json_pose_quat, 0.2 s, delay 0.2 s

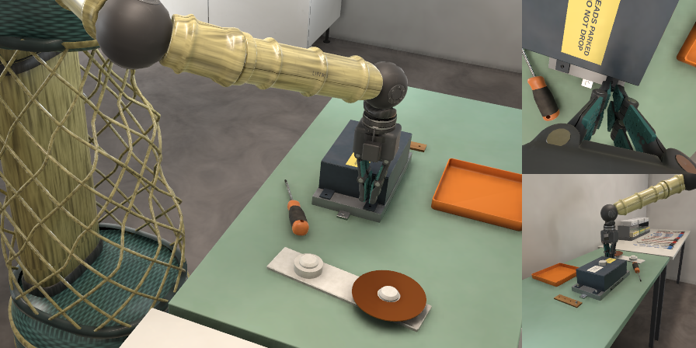R 833 -169 898, 1 0 -100, 100 3 1, 8. Camera 1088 -1362 1701, -32 78 -54, 92 40 3
{"arm": {"position": [0.833, -0.169, 0.898], "rotation": [0.003, 0.696, 0.718, 0.003], "gripper": 0.008}}

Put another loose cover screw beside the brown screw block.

{"arm": {"position": [0.832, -0.107, 0.970], "rotation": [-0.002, 0.614, 0.790, 0.002], "gripper": 0.000}}
